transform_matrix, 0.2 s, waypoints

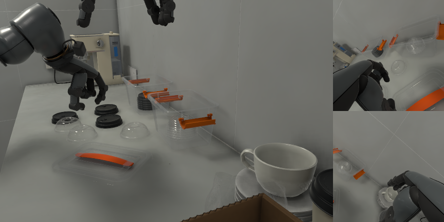R 597 -109 341, 0 0 -100, 100 0 0, 96, tips 17 -13 122, 29 106 124, 6 107 125, -18 107 121. L 555 141 136, -1 0 -100, -69 -73 1, 23, tips 17 -19 108, 26 -74 108, 6 -44 75, -13 -40 67. Camera 483 -551 336, 36 88 -31, 92 -38 -3
right matrix: 0.000 1.000 -0.001 0.597 1.000 0.000 -0.001 -0.109 -0.001 -0.001 -1.000 0.341; gripper: 0.096; thumb: 0.017 -0.013 0.122; index: 0.029 0.106 0.124; middle: 0.006 0.107 0.125; ring: -0.018 0.107 0.121
left matrix: 0.726 -0.687 -0.013 0.555 -0.687 -0.726 0.002 0.141 -0.010 0.007 -1.000 0.136; gripper: 0.023; thumb: 0.017 -0.019 0.108; index: 0.026 -0.074 0.108; middle: 0.006 -0.044 0.075; ring: -0.013 -0.040 0.067

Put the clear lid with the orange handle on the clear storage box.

right matrix: 0.000 1.000 -0.001 0.596 1.000 0.000 -0.001 -0.109 -0.001 -0.001 -1.000 0.341
left matrix: 0.793 -0.609 -0.007 0.556 -0.609 -0.793 -0.001 0.119 -0.005 0.005 -1.000 0.096; index: 0.026 -0.073 0.108; middle: 0.006 -0.044 0.076
